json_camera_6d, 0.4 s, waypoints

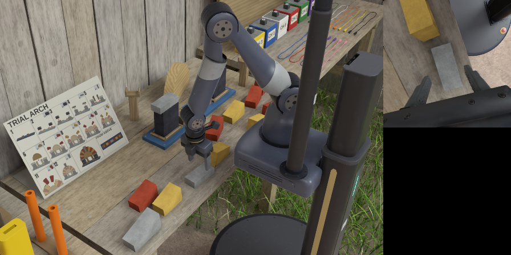R 28 125 1717, 11 72 69, 76 39 -52, 69. Base. Camera 1197, 1 -81 -59
{"arm": {"position": [0.028, 0.125, 1.717], "rotation": [0.642, -0.578, 0.504, 0.759, 0.389, -0.522], "gripper": 0.069}, "base": [0.000, 0.000, 0.000]}

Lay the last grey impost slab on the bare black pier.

{"arm": {"position": [0.031, 0.175, 1.762], "rotation": [0.642, -0.579, 0.503, 0.759, 0.388, -0.523], "gripper": 0.069}, "base": [0.000, 0.000, 0.000]}
